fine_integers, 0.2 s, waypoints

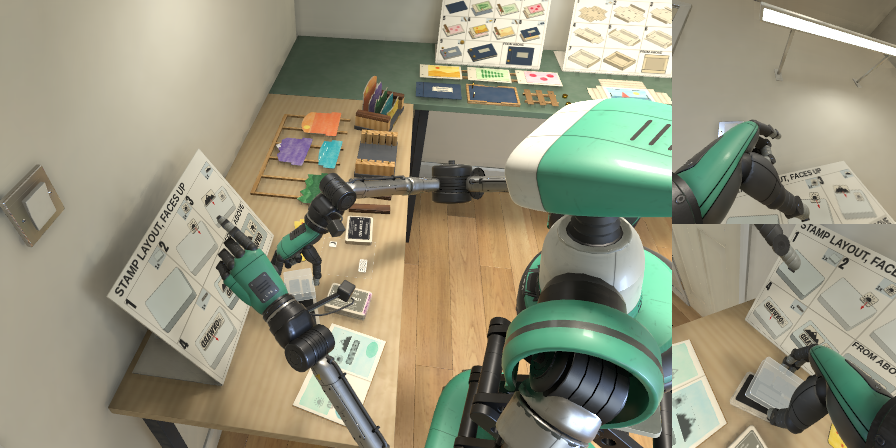R 584 78 88, -19 21 -96, 85 52 -5, 56, tips 14 12 124, 24 82 125, 6 83 125, -10 43 56, -22 42 51. L 638 179 284, 79 -56 -26, -38 -11 -92, 72, tips 15 12 123, 16 -106 123, 6 -43 74, -10 -40 66, -21 -39 60. Base. Camera 262 630 878, 28 -66 -70, -92 -39 0
58415,7830,8761,-14093,-25036,-1293,5570,1411,1196,12418,2358,8242,12531,646,8290,12528,-1008,4314,5578,-2184,4163,5071,63758,17862,28446,-13192,17951,-16308,7193,1544,1223,12287,1556,-10595,12342,631,-4345,7412,-970,-4039,6618,-2109,-3892,5956,0,0,0

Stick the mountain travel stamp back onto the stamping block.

59312,5994,10116,-13035,-22078,-2413,4194,1802,5081,11431,2283,6395,12292,605,6479,12083,-1020,4340,5560,-2145,4163,5070,62903,16852,27007,-13189,17946,-16314,7132,1535,1184,12236,1560,-10598,12341,633,-4364,7373,-977,-3980,6552,-2086,-3889,5953,18,3,-8
